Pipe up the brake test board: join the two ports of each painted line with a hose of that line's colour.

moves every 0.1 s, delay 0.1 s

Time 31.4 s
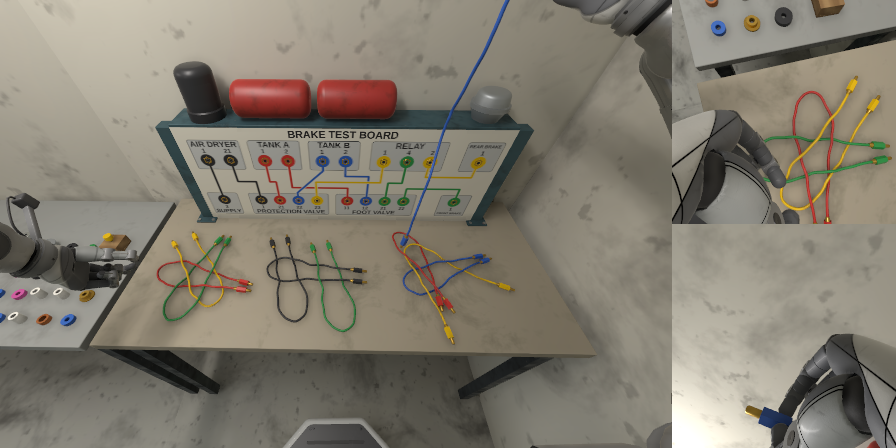C548 R563493366409459512511506599000t518539622i519563623m507549567r489547560e636574283 L389618330571556543562422500012t516469622i518429623m507453580r489457571e347577224 E499547

Rt501529483
Rt501529482
Rt501529482
Rt501529483
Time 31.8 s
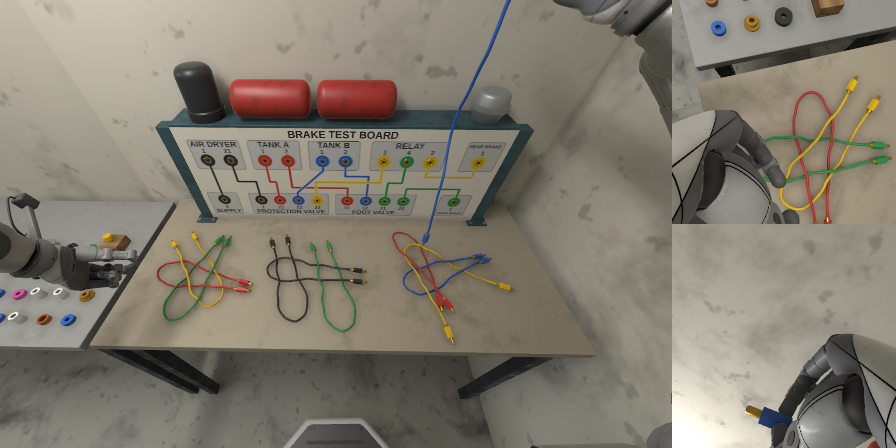C548 R563493366409459512511506599000t518539621i519563623m507549567r489547560e636574283 L389618329571556543562422500012t516469622i518429623m507453580r489457571e347577224 E499547

Rt501529483
Rt501529483
Rt501529482
Rt501529482
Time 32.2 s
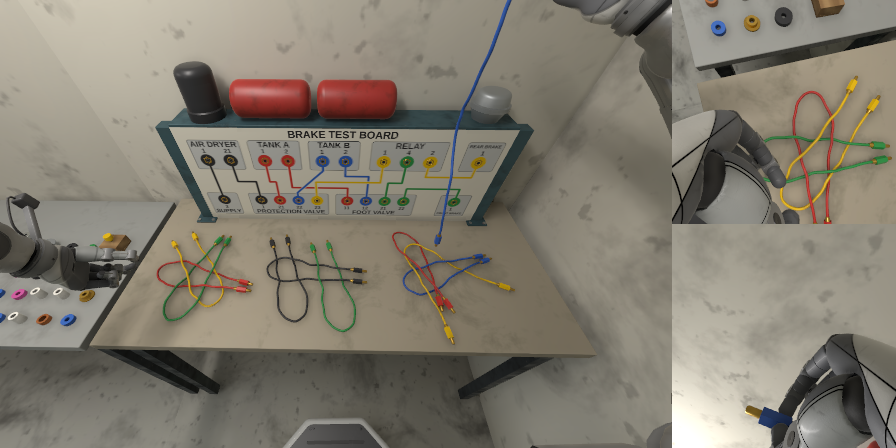C548 R563493366409459512511506599000t518539622i519563623m507549567r489547560e636574283 L389618329571556543562422500012t516469622i518429623m507453580r489457571e347577224 E499547

Rt501529482
Rt501529483
Rt501529483
Rt501529483
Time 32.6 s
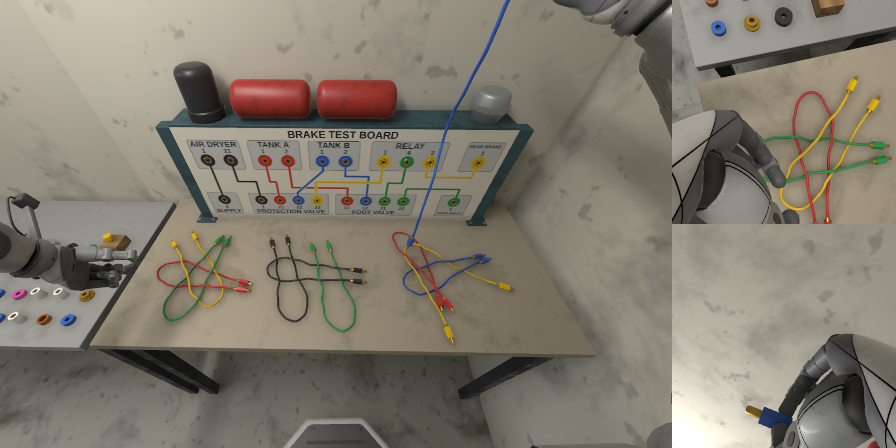C548 R563493366409459512511506599000t518539622i519563623m507549567r489547560e636574283 L389618330571556543562422500012t516469622i518429623m507453580r489457571e347577224 E499547

Rt501529482
Rt501529482
Rt501529482
Rt501529482
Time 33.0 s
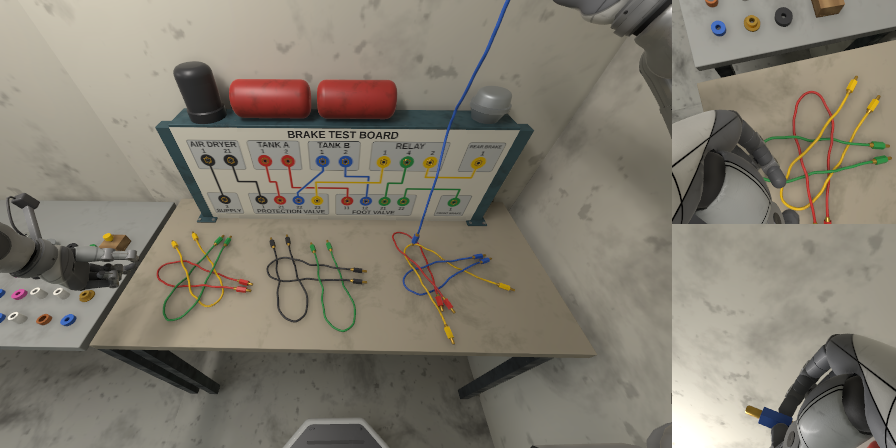C548 R563493366409459512511506599000t518539621i519563623m507549567r489547560e636574283 L389618329571556543562422500012t516469622i518429623m507453580r489457571e347577224 E499547

Rt501529482
Rt501529483
Rt501529483
Rt501529482
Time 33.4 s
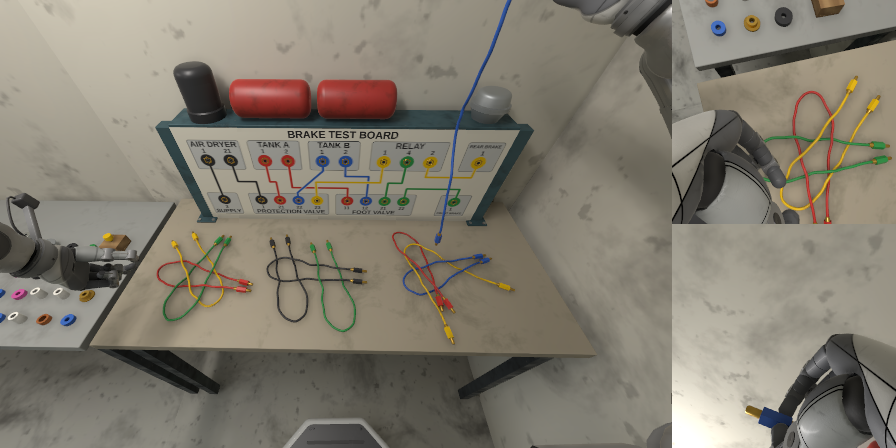C548 R563493366409459512511506599000t518539622i519563623m507549567r489547560e636574283 L389618329571556543562422500012t516469622i518429623m507453580r489457571e347577224 E499547

Rt501529482
Rt500529482
Rt500529482
Rt500529482
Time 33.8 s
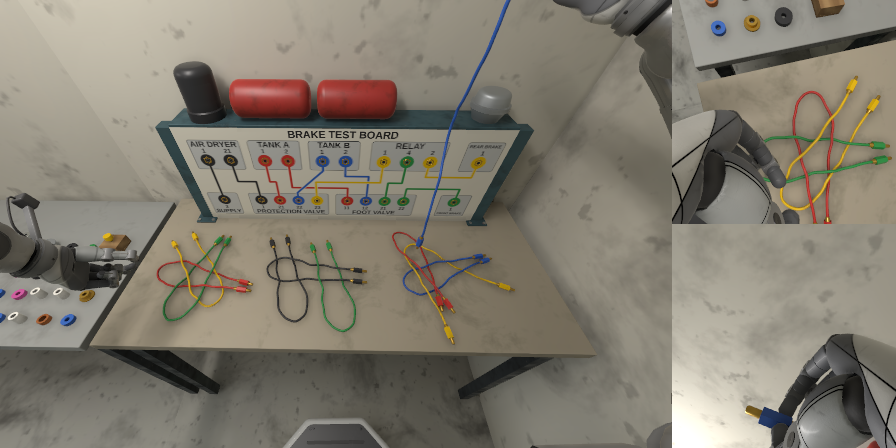C548 R563493366409459512511506599000t518539621i519563623m507549567r489547560e636574283 L389618330571556543562422500012t516469622i518429623m507453580r489457571e347577224 E499547

Rt500529482
Rt500529482
Rt500529483
Rt500529483
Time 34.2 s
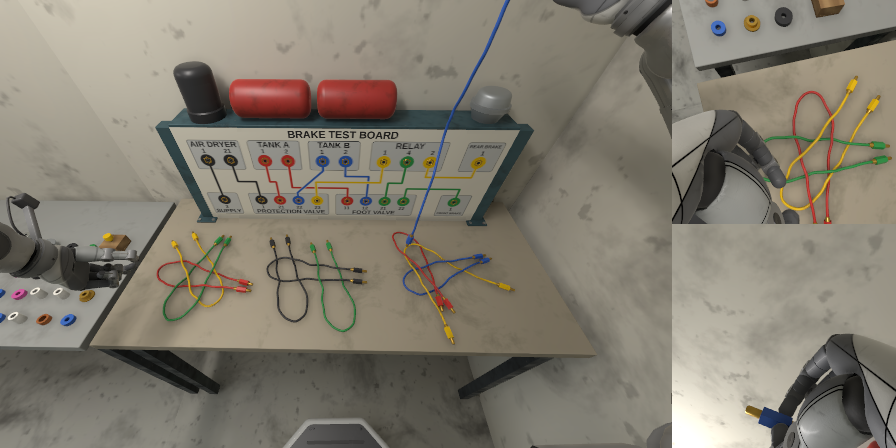C548 R563493366409459512511506599000t518539621i519563623m507549567r489547560e636574283 L389618330571556543562422500012t516469622i518429623m507453580r489457571e347577224 E499547

Rt500529483
Rt500529482
Rt500529482
Rt500529482
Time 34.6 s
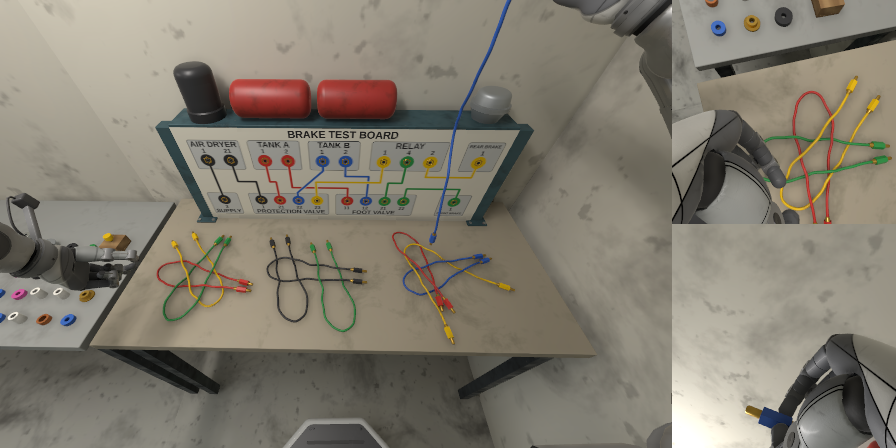C548 R563493366409459512511506599000t518539621i519563623m507549567r489547560e636574283 L389618329571556543562422500012t516469622i518429623m507453580r489457571e347577224 E499547

Rt500529482
Rt500529482
Rt500529482
Rt500529482
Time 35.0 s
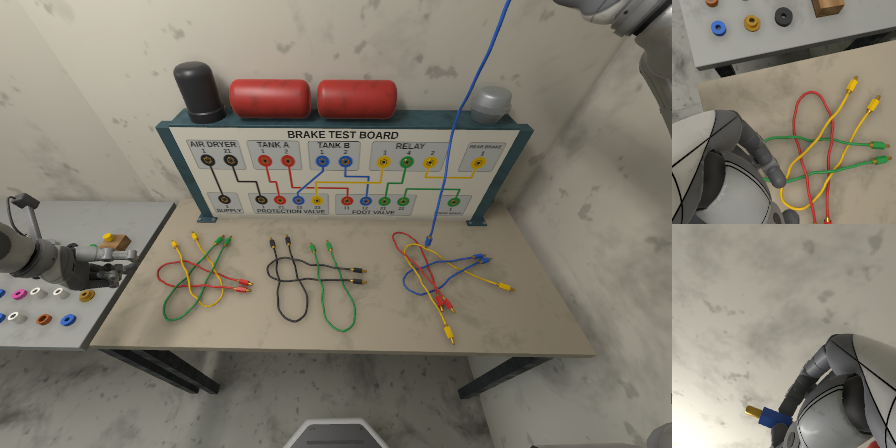C548 R563493366409459512511506599000t518539621i519563623m507549567r489547560e636574283 L389618329571556543562422500012t516469622i518429623m507453580r489457571e347577224 E499547

Rt500529482
Rt500529483
Rt500529483
Rt500529482
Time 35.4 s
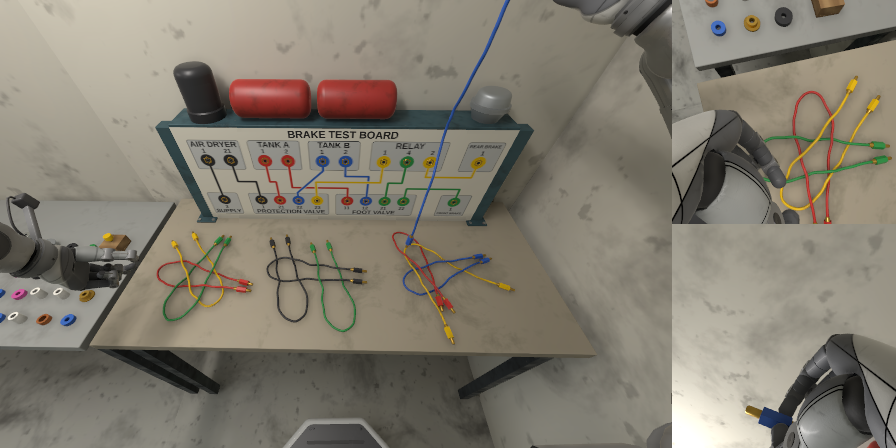C548 R563493366409459512511506599000t518539621i519563623m507549567r489547560e636574283 L389618330571556543562422500012t516469622i518429623m507453580r489457571e347577224 E499547

Rt500529482
Rt500529482
Rt500529482
Rt500529482
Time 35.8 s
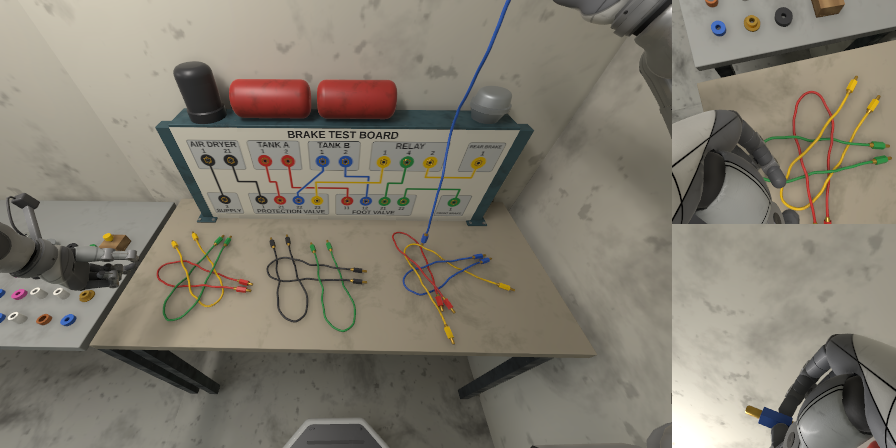C548 R563493366409459512511506599000t518539621i519563623m507549567r489547560e636574283 L389618329571556543562422500012t516469622i518429623m507453580r489457571e347577224 E499547

Rt500529482
Rt500529482
Rt500529482
Rt500529482
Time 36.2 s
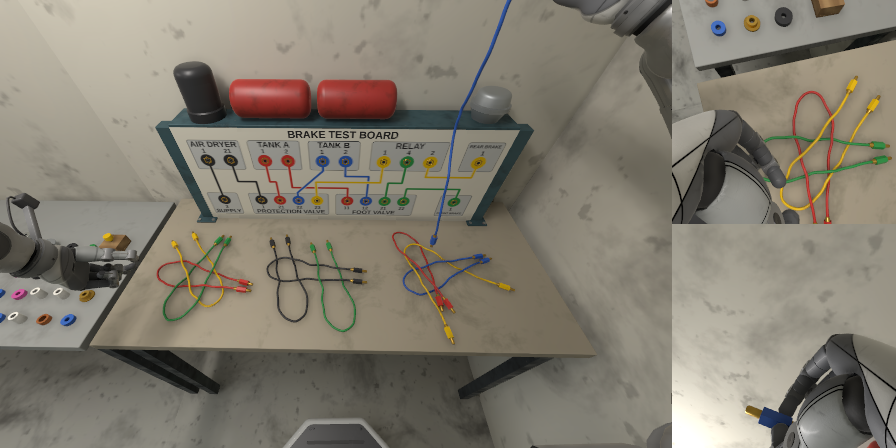C548 R563493366409459512511506599000t518539621i519563623m507549567r489547560e636574283 L389618329571556543562422500012t516469622i518429623m507453580r489457571e347577224 E499547

Rt500529482
Rt500529482
Rt500529482
Rt500529482
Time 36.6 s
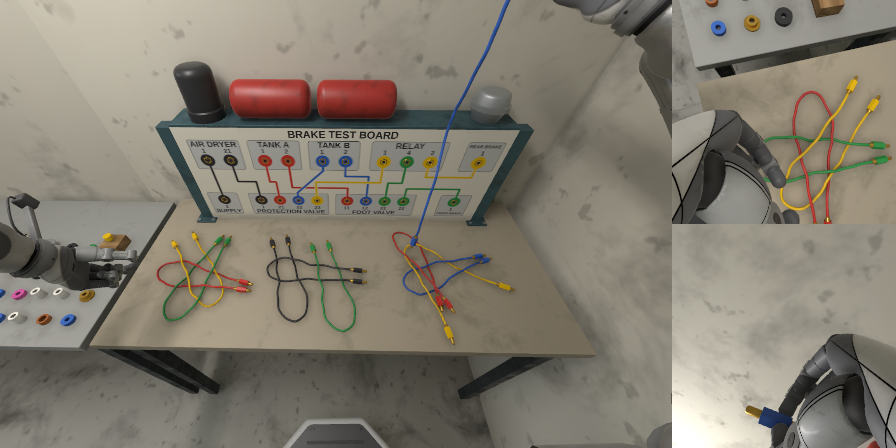C548 R563493366409459512511506599000t518539621i519563623m507549567r489547560e636574283 L389618330571556543562422500012t516469622i518429623m507453580r489457571e347577224 E499547

Rt500529482
Rt500529482
Rt500529482
Rt500529482
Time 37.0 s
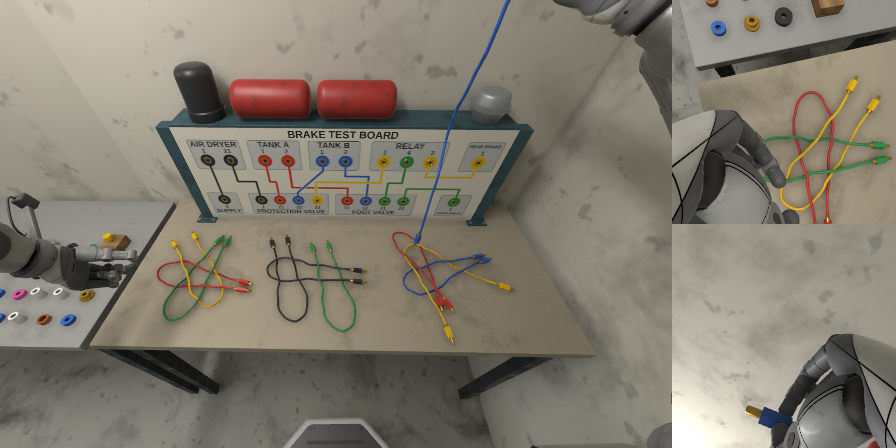C548 R563493366409459512511506599000t518539621i519563623m507549567r489547560e636574283 L389618329571556543562422500012t516469622i518429623m507453580r489457571e347577224 E499547

Rt500529482
Rt500529482
Rt500529482
Rt500529482
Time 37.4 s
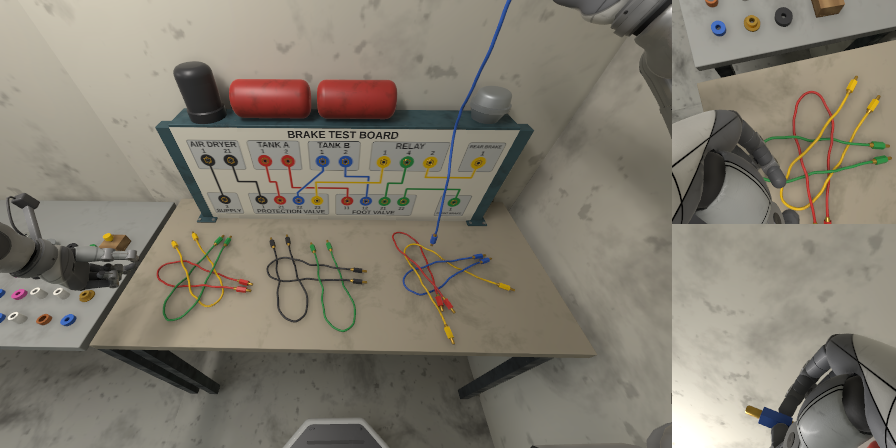C548 R563493366409459512511506599000t518539621i519563623m507549567r489547560e636574283 L389618329571556543562422500012t516469622i518429623m507453580r489457571e347577224 E499547

Rt500529482
Rt500529482
Rt500529482
Rt500529482
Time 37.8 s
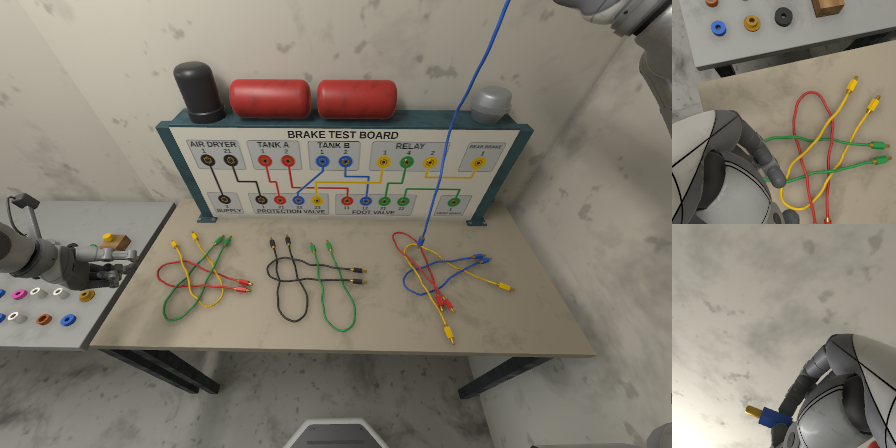C548 R563493366409459512511506599000t518539621i519563623m507549567r489547560e636574283 L389618330571556543562422500012t516469622i518429623m507453580r489457571e347577224 E499547

Rt500529482
Rt500529482
Rt500529482
Rt500529482
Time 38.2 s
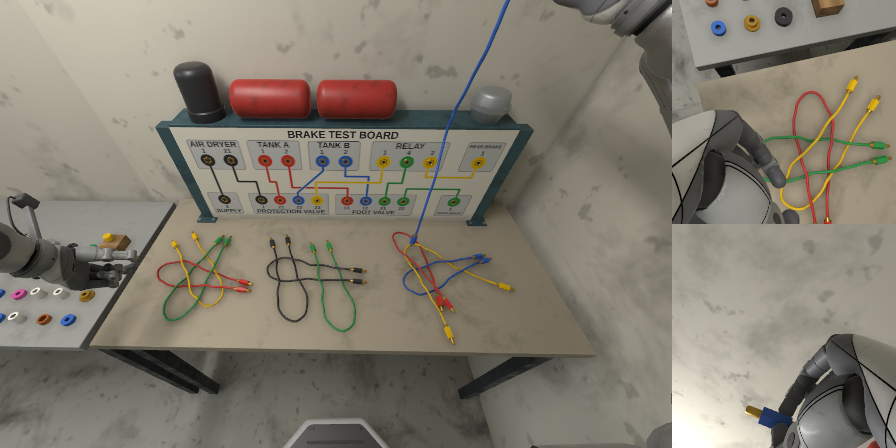C548 R563493366409459512511506599000t518539621i519563623m507549567r489547560e636574283 L389618329571556543562422500012t516469622i518429623m507453580r489457571e347577224 E499547

Rt500529482
Rt500529482
Rt500529482
Rt500529482
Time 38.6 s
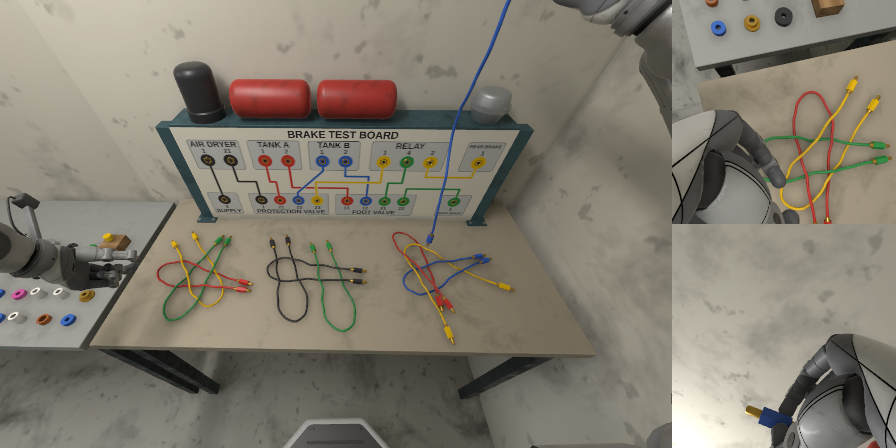C548 R563493366409459512511506599000t518539621i519563623m507549567r489547560e636574283 L389618329571556543562422500012t516469622i518429623m507453580r489457571e347577224 E499547

Rt500529482
Rt500529482
Rt499529482
R494503494t499529482
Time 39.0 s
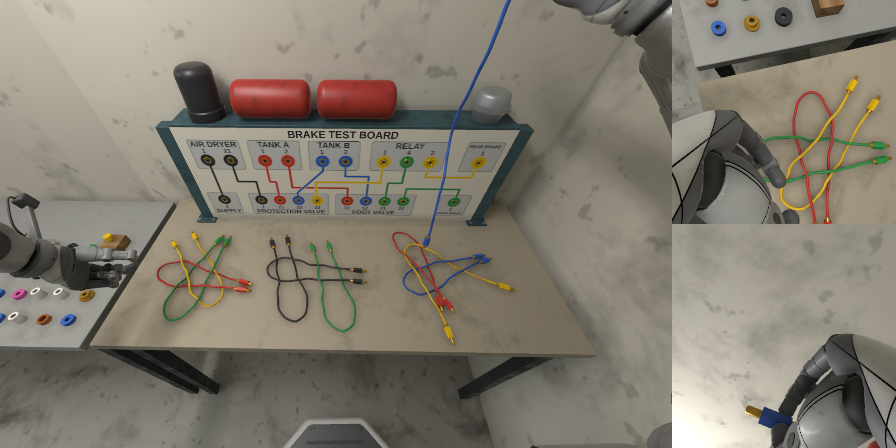C548 R563493366409459512511506599000t518539621i519563623m507549567r489547560e636574283 L389618330571556543562422500012t516469622i518429623m507453580r489457571e347577224 E499547

R486509488499500499500t499529482
R480516484497503494500t499529482
R478521483495507488500t499529482
R478528484493509485500t499527485i505476486
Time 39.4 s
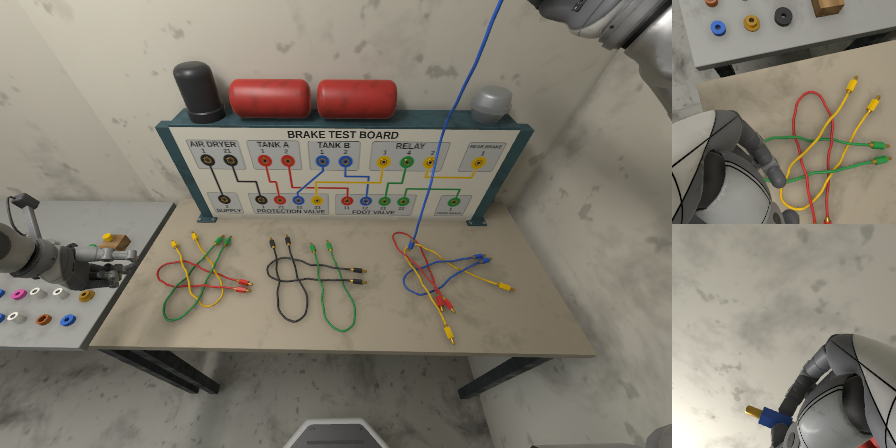C548 R557498362408465516514508599000t518539621i519563623m507549567r489547560e640571279 L389618329571556543562422500012t516469622i518429623m507453580r489457571e347577224 E499547

R480535485491509485500t499529482i505474483
R482542489490509485500t499529482
R483546493489509486500t499529482
R485549497489510487500t499529483
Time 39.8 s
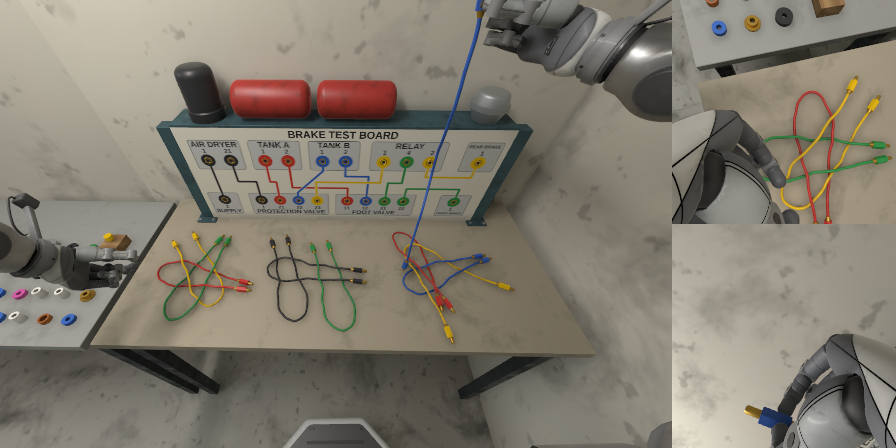C548 R548517359406489533531517594000t518540621i520563623m507549567r489547560e649546266 L389618330571556543562422500012t516469622i518429623m507453580r489457571e347577225 E499547

R487550498489510488500t499529483
R488551499488509488500t499529483
R489551500488508489500t499529483
R490552502488508490500t499529483
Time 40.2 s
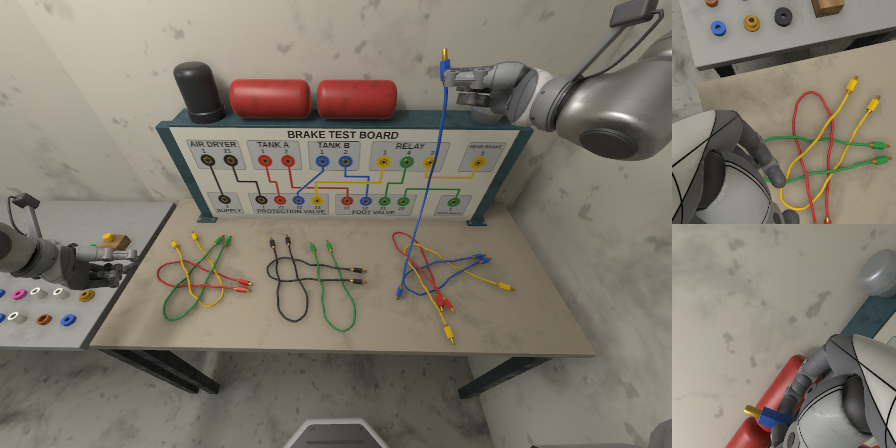C548 R542539359411510545546526585000t518540621i520563623m507549567r489547560e646551272 L389618330571556543562422500012t516469622i518429623m507453580r489457571e347577225 E499547

R490552503488508492500t499529483
R491552505488507492500t499529483
R492553506488507493500t499529483
R493553508488508494500t499529483
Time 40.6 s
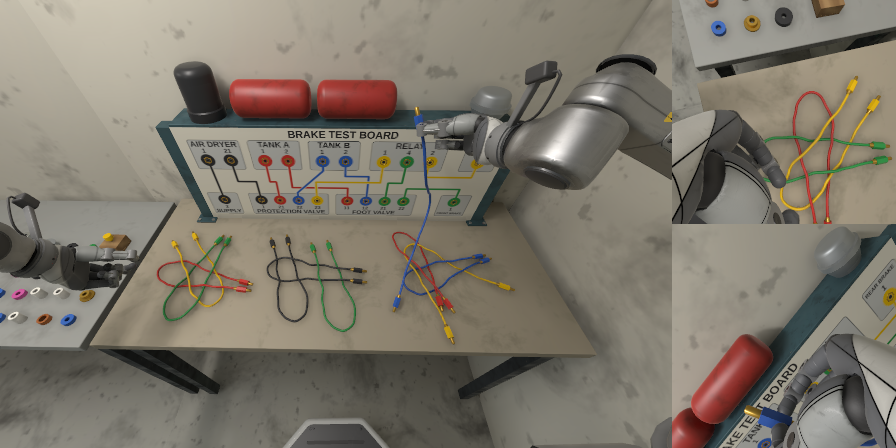C548 R539559361417525550556533576000t518540621i520563623m507549567r489547560e642557280 L389618330571556543562422500012t516469622i518429623m507453580r489457571e347577225 E499547

R493552508488508494500t499529483
R493552510487507494500t499529483
R494551511487507495500t499529483
R494552512487508496500t500529483
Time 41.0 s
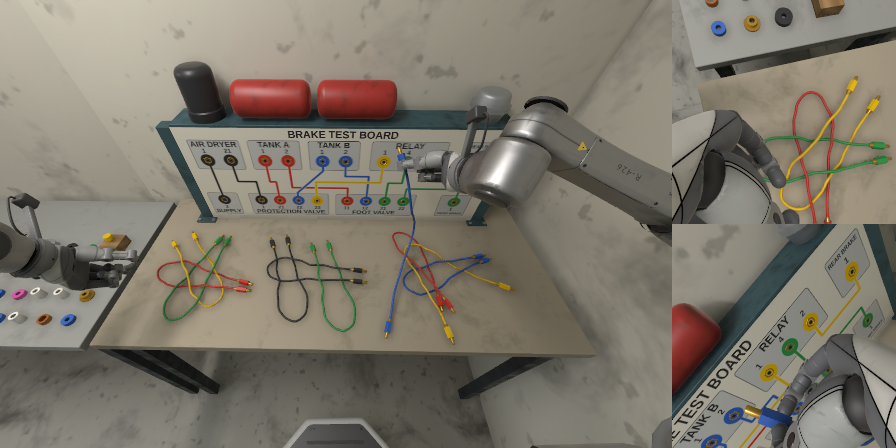C548 R536585366426542553567542561000t518540621i520563623m507549567r489547560e633570290 L389618330571556543562422500012t516469622i518429623m507453580r489457571e347577224 E499547

R494552513487508496500t500529483
R494551515487508497500t500529483
R495550517486508498500t500529483
R495550518486508499500t500529483
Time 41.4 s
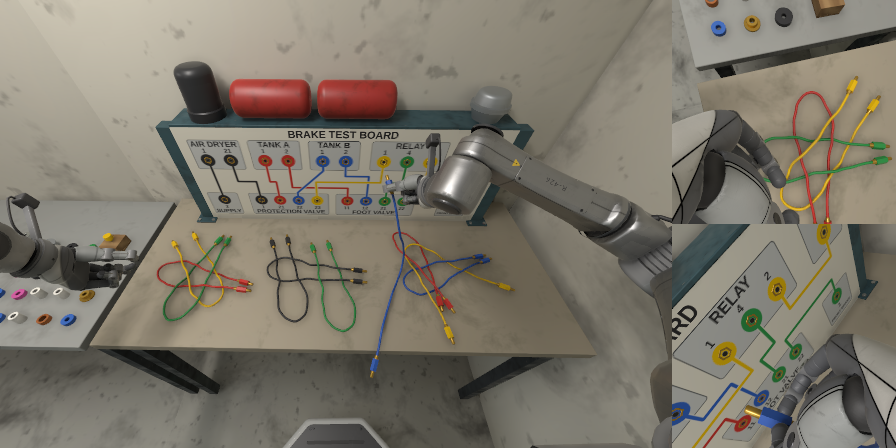C548 R534607373433554551575549545000t518540621i520563623m507549567r489547560e624579298 L389618329571556543562422500012t516469622i518429623m507453580r489457571e347577224 E499547

R495550520485508499500t500529483
R494549522485509500500t500529483
R494548524484509500500t500529483
R494545526484509501500t500529483
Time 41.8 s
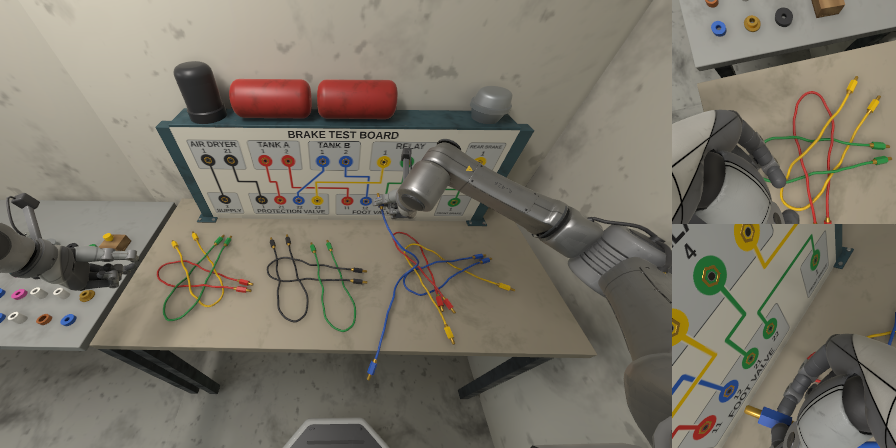C548 R532626381438564547578556527000t518540621i520563623m507549567r489547560e615585302 L389618329571556543562422500012t516469622i518429623m507453580r489457571e347577224 E499547

R494542528484509502500t500529483
R493537531485510504500t500529483
R493532533485509504500t500529483
R494523530490506503500t500529483
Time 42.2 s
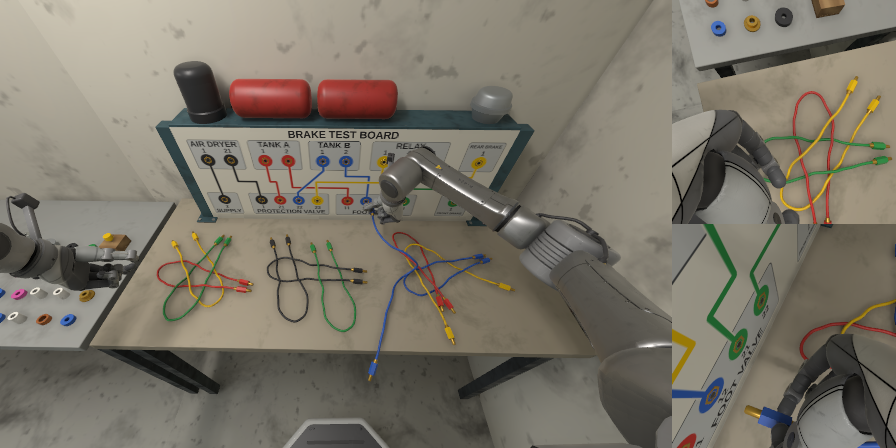C548 R529644393441571538578563503000t518539621i520563623m507549567r489547560e600590310 L389618329571556543562422500012t516469622i518429623m507453580r489457571e347577224 E499547

R495515524t500529483i504474484
R498507514t500529483
R500500505t500529483
Rt500528483i504475484
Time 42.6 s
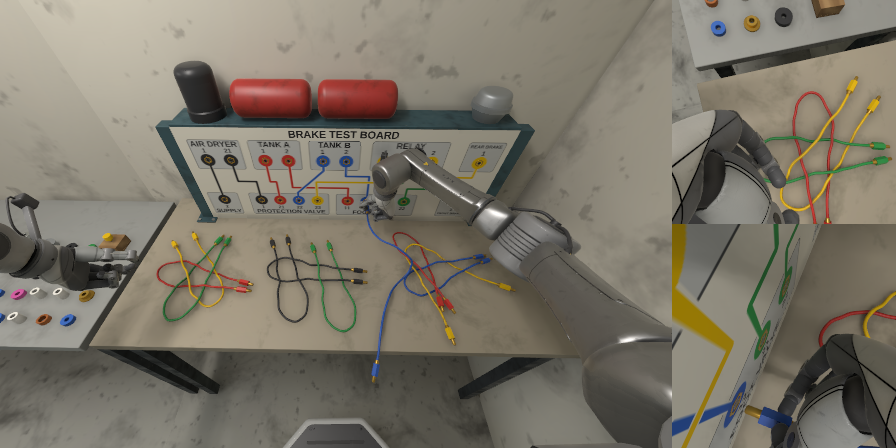C548 R527650401441573535577564496000t518539621i520563623m507549567r489547560e589590315 L390618329571556543562422500012t516469622i518429623m507453580r489457571e347577224 E499547

Rt499523487i504479489r500501499
Rt498518490i502484492m500501498r500501498
Rt497513493i502490496m500501499
Rt497513493r499500500
